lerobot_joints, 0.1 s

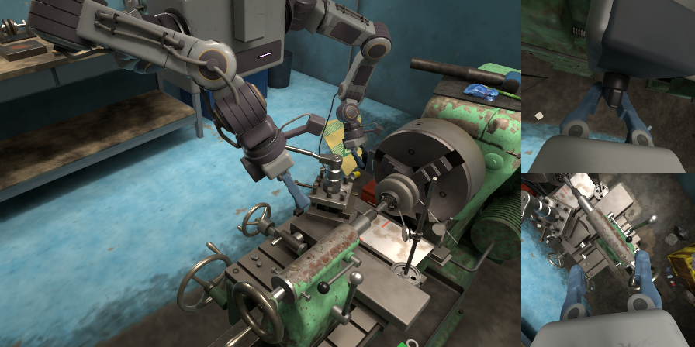R joints 135 47 40 110 37 -22 89, 429 -195 1242, 25 40 -88, 91 -41 7, 72. L joints 62 51 1 87 -53 29 116, 222 410 897, 55 -5 -84, 1 -100 7, 11. Torso joints 723. Base. Camera 765 -587 1654, -58 55 -60, 68 73 1
{"right_j1.pos": 135.2, "right_j2.pos": 47.3, "right_j3.pos": 40.4, "right_j4.pos": 109.7, "right_j5.pos": 37.4, "right_j6.pos": -22.0, "right_j7.pos": 89.2, "right_grip.pos": 100, "left_j1.pos": 62.3, "left_j2.pos": 50.9, "left_j3.pos": 1.2, "left_j4.pos": 87.0, "left_j5.pos": -53.2, "left_j6.pos": 29.0, "left_j7.pos": 116.3, "left_grip.pos": 16, "t1.pos": 722.7, "forward.pos": 0.0, "left.pos": 0.0, "turn_left.pos": 0.0}

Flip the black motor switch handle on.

{"right_j1.pos": 135.3, "right_j2.pos": 47.4, "right_j3.pos": 40.4, "right_j4.pos": 109.6, "right_j5.pos": 37.5, "right_j6.pos": -22.1, "right_j7.pos": 89.0, "right_grip.pos": 100, "left_j1.pos": 57.5, "left_j2.pos": 52.5, "left_j3.pos": 3.2, "left_j4.pos": 78.9, "left_j5.pos": -59.5, "left_j6.pos": 15.0, "left_j7.pos": 125.4, "left_grip.pos": 0, "t1.pos": 722.5, "forward.pos": 0.0, "left.pos": -0.1, "turn_left.pos": 0.0}
